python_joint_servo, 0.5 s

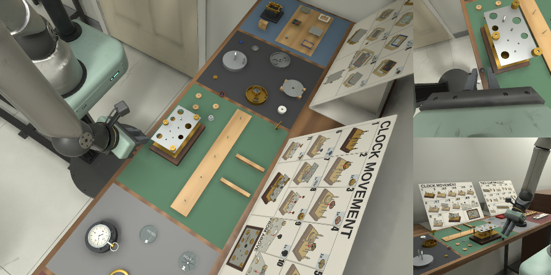R joints 41 24 15 140 50 39 29, 357 -21 888, 12 58 -81, 98 -20 0, 22. Torso joints 516. Base. Camera 693 -234 1586, -23 39 -89, 85 53 1
arm.servo_j([0.710, 0.417, 0.255, 2.435, 0.866, 0.687, 0.514])
arm.gripper.move(0.022)
torso.move(0.516)
base.move(0.000, 0.000, 0.000)

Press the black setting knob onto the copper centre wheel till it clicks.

arm.servo_j([0.700, 0.470, 0.283, 2.444, 0.926, 0.624, 0.467])
